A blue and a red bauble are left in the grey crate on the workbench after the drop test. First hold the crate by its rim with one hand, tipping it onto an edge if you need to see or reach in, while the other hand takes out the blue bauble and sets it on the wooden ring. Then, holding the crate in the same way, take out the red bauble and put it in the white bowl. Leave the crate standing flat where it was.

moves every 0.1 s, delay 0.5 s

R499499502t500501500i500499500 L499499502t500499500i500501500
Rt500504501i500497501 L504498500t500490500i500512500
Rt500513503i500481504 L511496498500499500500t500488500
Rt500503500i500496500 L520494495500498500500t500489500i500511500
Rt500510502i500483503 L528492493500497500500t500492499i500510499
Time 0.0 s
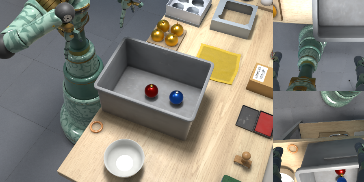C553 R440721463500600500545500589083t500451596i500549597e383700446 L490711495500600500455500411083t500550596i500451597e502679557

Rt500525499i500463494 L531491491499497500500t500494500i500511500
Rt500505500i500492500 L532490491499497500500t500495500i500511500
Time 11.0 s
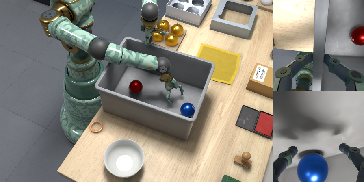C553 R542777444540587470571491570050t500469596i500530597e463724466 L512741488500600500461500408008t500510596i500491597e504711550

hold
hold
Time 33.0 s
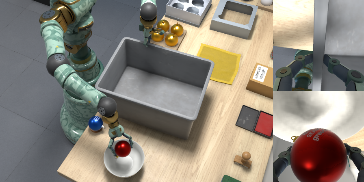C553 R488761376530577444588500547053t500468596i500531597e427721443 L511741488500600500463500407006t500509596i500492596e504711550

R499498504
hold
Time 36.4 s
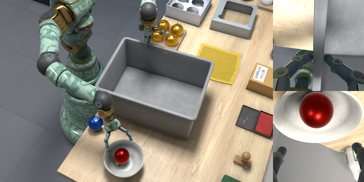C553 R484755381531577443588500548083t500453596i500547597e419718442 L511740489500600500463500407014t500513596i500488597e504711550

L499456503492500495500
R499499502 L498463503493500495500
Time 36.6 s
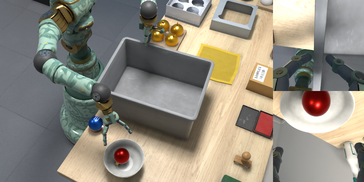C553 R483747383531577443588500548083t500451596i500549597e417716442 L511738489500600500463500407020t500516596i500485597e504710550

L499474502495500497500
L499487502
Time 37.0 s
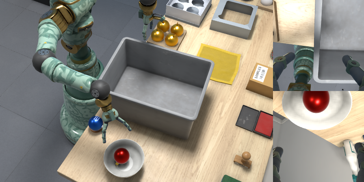C553 R483745383531577444588500548083t500451596i500549597e416715442 L511722488503600494463496407058t500535596i500466597e500701550

hold
hold
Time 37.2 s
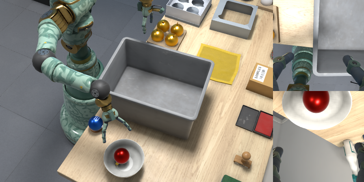C553 R483745383531577443588500548083t500451596i500549597e416715442 L511715489507599490462493408059t500536596i500465597e498697551

hold
L499501502
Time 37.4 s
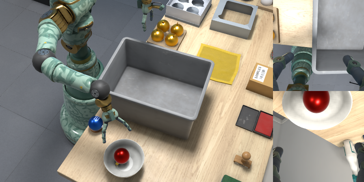C553 R483745383531577444588500548083t500451596i500549597e416715442 L511713488507599489462492408060t500536596i500465597e497696551

R499499501 L499502502
hold
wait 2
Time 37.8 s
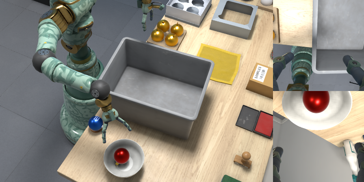C553 R483745383531577444588500548083t500451596i500549597e416715442 L511713488507599489462492408060t500536596i500465597e497696551

hold
hold
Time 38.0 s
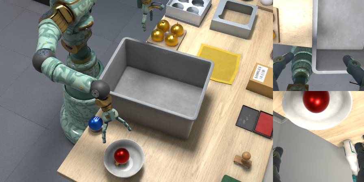C553 R483745383531577443588500548083t500451596i500549597e416715442 L511713488507599489462492408060t500536596i500465597e497696551

hold
hold
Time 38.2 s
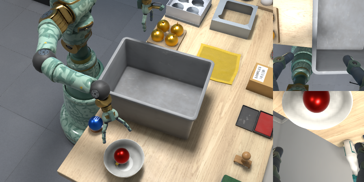C553 R483745383531577443588500548083t500451596i500549597e416715442 L511713488507599489462492408060t500536596i500465597e497696551

hold
hold
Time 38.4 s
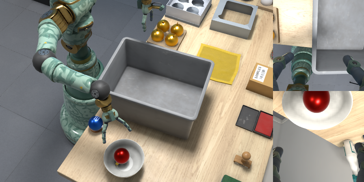C553 R483745383531577443588500548083t500451596i500549597e416715442 L511713488507599489462492408060t500536596i500465597e497696551

hold
hold
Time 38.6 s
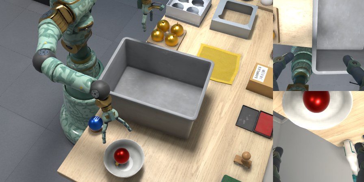C553 R483745383531577443588500548083t500451596i500549597e416715442 L511713488507599489462492408060t500536596i500465597e497696551

hold
hold
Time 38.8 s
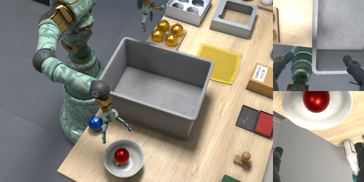C553 R483745383531577443588500548083t500451596i500549597e416715442 L511713488507599489462492408060t500536596i500465597e497696551

done
